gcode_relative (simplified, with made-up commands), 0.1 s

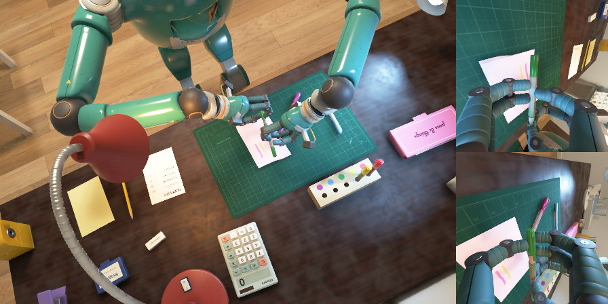R 512 52 808, 14 74 -66, 14 65 75, 5, tips 0 -13 128, 12 9 130, -12 10 130. L 589 26 806, -14 -65 -75, -16 -73 66, 4, tips 0 12 129, 12 -9 130, -12 -9 130. Base. Camera 889 -132 1619, -37 5 -93, 41 90 -11

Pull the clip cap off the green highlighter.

T1 G91 G1 X0.3 Y-0.1 Z-0.5 A0.0 B0.0 C0.0 S0.0
T2 G91 G1 X8.7 Y-2.5 Z0.0 A-0.3 B-0.7 C-0.3 S0.0
